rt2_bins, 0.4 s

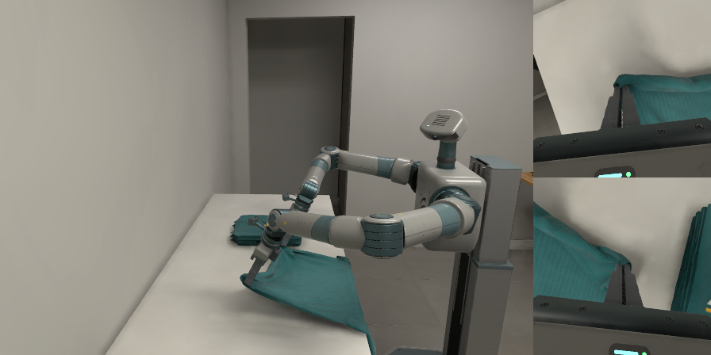R 665 -52 103, 40 9 -91, 23 -97 0, 2. L 745 331 139, 43 -10 -89, -22 -97 1, 4. Base. Camera 518 1470 819, 14 -95 -27, -99 -14 -1

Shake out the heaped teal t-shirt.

0 173 128 114 131 119 126 253 178 128 105 126 119 134 255 128 128 128
